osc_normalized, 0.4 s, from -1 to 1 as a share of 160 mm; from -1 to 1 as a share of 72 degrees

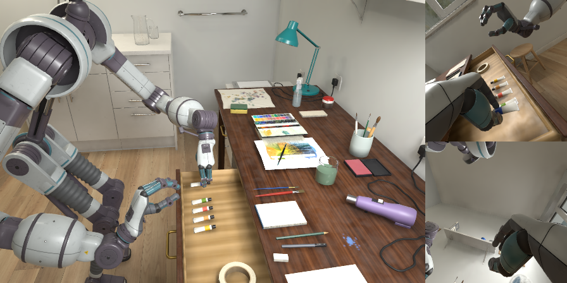R 418 -399 234, 91 41 2, -1 -1 100, 28, tips 22 33 153, 30 82 155, 6 82 154. L 535 -158 76, 0 -5 -100, -5 100 -5, 2, tips 21 -41 153, 24 -74 155, 9 -54 85. Camera 461 -1158 863, 9 85 -51, 99 -11 0

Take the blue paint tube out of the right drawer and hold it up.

[0.000, 0.000, 0.000, 0.000, 0.000, 0.000, 0.53, 0.000, 0.000, 0.000, 0.000, 0.000, 0.000, 0.000, 0.000, 0.000, -0.011, -0.047, 0.225, -0.018, 0.010, 0.221, 1.00, 0.005, 0.006, 0.000, 0.001, 0.009, -0.003, 0.000, -0.001, -0.026]
